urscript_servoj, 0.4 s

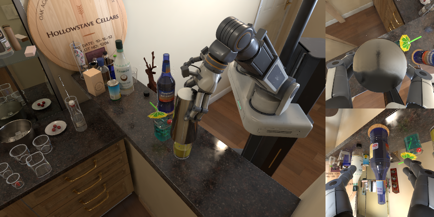R joints -58 118 35 -33 -79 -51, 447 215 184, 74 18 -64, -24 97 0, 108, tips 0 -63 146, 12 62 147, -12 62 147. L joints 43 127 111 12 -105 69, 455 485 229, 40 11 -91, 28 -96 1, 67, tips 0 42 145, 12 -41 146, -12 -43 146. Torso joints 690. Camera 489 951 634, 6 -75 -66, -100 -8 0
servoj([-1.0065, 2.0561, 0.035, -0.5699, -1.3809, -0.8975]) # right
rq_move(36) # right
set_thumb([0.000, -0.063, 0.146]) # right
set_index([0.012, 0.062, 0.147]) # right
set_middle([-0.012, 0.062, 0.147]) # right
servoj([0.7544, 2.2234, 0.111, 0.2042, -1.8371, 1.1971]) # left
rq_move(119) # left
set_thumb([0.000, 0.042, 0.145]) # left
set_index([0.012, -0.041, 0.146]) # left
set_middle([-0.012, -0.043, 0.146]) # left
set_torso([0.690])

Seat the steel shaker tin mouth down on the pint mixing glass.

servoj([-1.0068, 2.0580, 0.035, -0.5699, -1.3826, -0.8984]) # right
set_index([0.012, 0.061, 0.147]) # right
set_middle([-0.012, 0.063, 0.146]) # right
servoj([0.7573, 2.2237, 0.113, 0.2105, -1.8439, 1.1989]) # left
rq_move(149) # left
set_thumb([0.000, 0.009, 0.137]) # left
set_index([0.012, -0.013, 0.141]) # left
set_middle([-0.012, -0.016, 0.142]) # left
